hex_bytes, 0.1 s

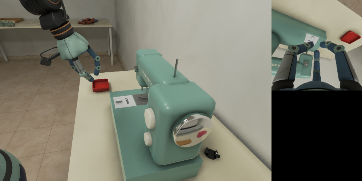R -153 240 491, 33 93 17, -15 -13 98, 21, tips 0 -19 147, 16 9 147, -16 9 147. Base. Camera 447, 1 52 85, 100 -2 0

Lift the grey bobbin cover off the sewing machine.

7C07F6869843841991D7A800800800800800800800800800800800800
